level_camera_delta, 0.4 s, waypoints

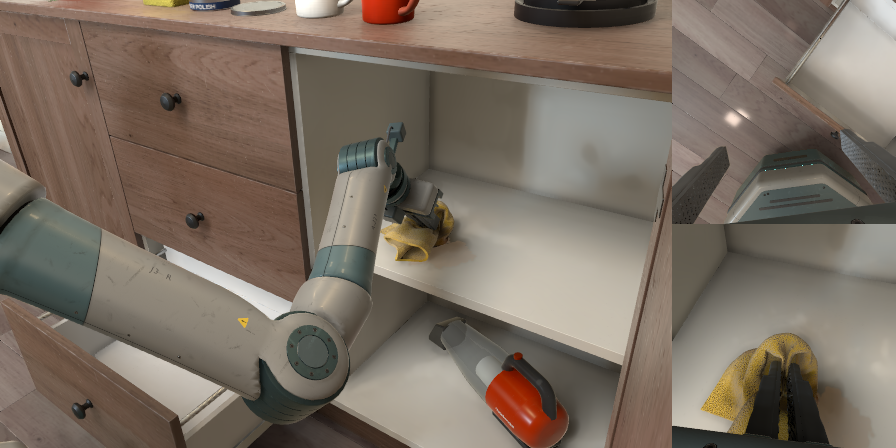R 132 534 952, 43 70 57, 81 -1 -59, 8. L -707 404 936, 0 100 0, 99 0 12, 128. Camera 912, -3 49 87, 100 6 0

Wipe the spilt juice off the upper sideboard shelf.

R473507525499495503496 L501500500500500500500
